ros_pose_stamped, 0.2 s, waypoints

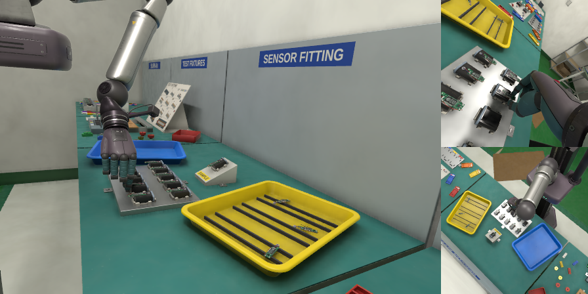R 264 -118 836, 0 0 -100, 0 -100 0, 2, tips 15 35 123, 16 60 125, 6 43 74, -10 40 65, -21 39 59. Base. Camera 161 -777 1096, 46 86 -23, 89 -46 7
pose: {position: {x: 0.2642, y: -0.1178, z: 0.8358}, orientation: {x: 1.000, y: 0.000, z: 0.000, w: 0.001}}
gripper: {position: 0.0021}
thumb: {thumb_x: 0.0153, thumb_y: 0.0345, thumb_z: 0.1234}
index: {index_x: 0.0158, index_y: 0.0599, index_z: 0.1245}
middle: {middle_x: 0.0062, middle_y: 0.0434, middle_z: 0.0736}
ring: {ring_x: -0.0100, ring_y: 0.0400, ring_z: 0.0649}
little: {little_x: -0.0214, little_y: 0.0390, little_z: 0.0590}
base: {forward: 0.0000, left: 0.0000, turn_left: 0.000}

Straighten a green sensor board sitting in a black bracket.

pose: {position: {x: 0.2636, y: -0.1194, z: 0.8364}, orientation: {x: 1.000, y: -0.001, z: 0.000, w: 0.001}}
gripper: {position: 0.0000}
thumb: {thumb_x: 0.0155, thumb_y: 0.0391, thumb_z: 0.1222}
index: {index_x: 0.0158, index_y: 0.0569, index_z: 0.1235}
middle: {middle_x: 0.0061, middle_y: 0.0434, middle_z: 0.0706}
ring: {ring_x: -0.0100, ring_y: 0.0400, ring_z: 0.0619}
little: {little_x: -0.0204, little_y: 0.0391, little_z: 0.0560}
base: {forward: -0.0001, left: 0.0001, turn_left: 0.000}
